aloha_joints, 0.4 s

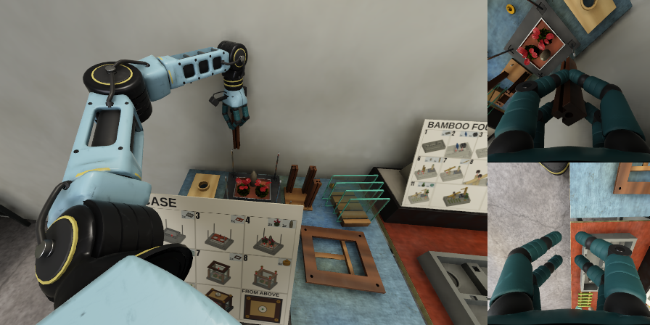R joints 91 78 -75 121 99 -103 8, 387 -311 302, 0 0 -100, 81 59 0, 17, tips 19 -17 131, 19 16 131, -19 16 131, -19 -17 131. L joints 125 61 -126 70 -73 90 88, 519 467 310, 2 0 -100, 12 99 0, 0, tips 19 6 129, 19 -5 130, -19 -5 130, -19 5 130. Torso joints 751. Base. Head 43 43. Camera 115 56 657, 54 49 -68, 68 -74 0
[2.182, 1.058, -2.191, 1.223, -1.280, 1.575, 1.533, 0.00, 0.019, 0.006, 0.129, 0.019, -0.005, 0.130, -0.019, -0.005, 0.130, -0.019, 0.005, 0.130, 1.581, 1.361, -1.301, 2.121, 1.720, -1.804, 0.146, 0.15, 0.019, -0.017, 0.131, 0.019, 0.016, 0.131, -0.019, 0.016, 0.131, -0.019, -0.017, 0.131, 0.751, 0.000, 0.000, 0.000, 0.742, 0.749]

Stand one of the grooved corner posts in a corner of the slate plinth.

[2.191, 1.091, -2.196, 1.240, -1.295, 1.578, 1.530, 0.00, 0.017, -0.008, 0.121, 0.021, 0.018, 0.115, -0.017, 0.019, 0.115, -0.017, -0.020, 0.114, 1.581, 1.361, -1.301, 2.120, 1.720, -1.804, 0.146, 0.15, 0.019, -0.017, 0.131, 0.019, 0.016, 0.131, -0.019, 0.016, 0.131, -0.019, -0.016, 0.131, 0.751, 0.000, 0.000, 0.000, 0.742, 0.749]
